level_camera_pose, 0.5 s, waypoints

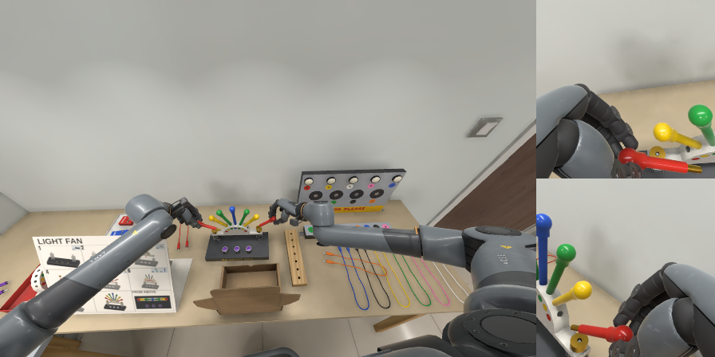R 25 601 427, -45 89 -2, -40 -18 90, 12, tips 16 32 123, 25 61 124, 6 61 124, -14 43 56. L -265 574 390, 43 90 -6, 33 -21 -92, 12, tips 16 -32 122, 25 -60 124, 6 -60 124, -14 -43 56. Base. Camera 782, 0 67 74, 100 0 0
R506650357455589498460482590012t500500500i500500500m500500500r500500500 L434643348543590494533479408012t500500500i500500500m500500500r500500500 B500500500

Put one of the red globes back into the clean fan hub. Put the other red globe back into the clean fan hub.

R501652357450586498467483593000t503527489i499486495m500486493 L431652355550587500551470419001t504468485i499517493m500516492
